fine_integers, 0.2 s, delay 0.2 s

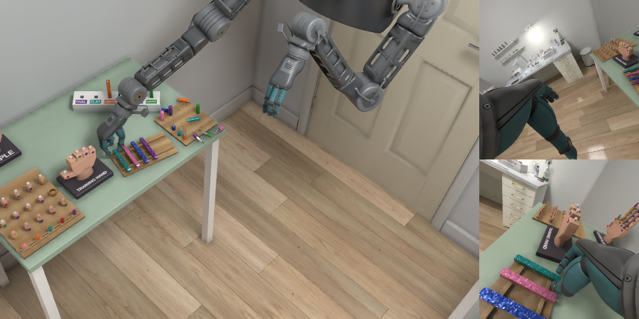R 662 -473 793, 6 12 -99, 91 -41 1, 8, tips 15 30 124, 15 64 125, 6 44 74, -10 40 66. L 460 -3 1138, 0 0 -100, -100 0 0, 96, tips 15 12 123, 21 -106 124, 4 -106 125, -13 -107 122. Base. Camera 1614 468 2301, -58 -29 -76, -51 85 7
66190,-47268,79304,-25717,-16718,-1855,838,1467,3021,12401,1532,6361,12522,619,4358,7404,-987,4047,6592,45951,-271,113791,22211,-22214,-8,9600,1505,1198,12309,2111,-10565,12424,396,-10618,12530,-1255,-10689,12154,0,0,0

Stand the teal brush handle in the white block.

66191,-47288,79314,-25720,-16715,-1857,73,1472,3460,12401,1539,5817,12521,610,4382,7379,-989,4058,6543,45952,-275,113795,22211,-22214,-7,9600,1504,1197,12309,2111,-10565,12424,396,-10618,12530,-1255,-10690,12154,0,-6,0
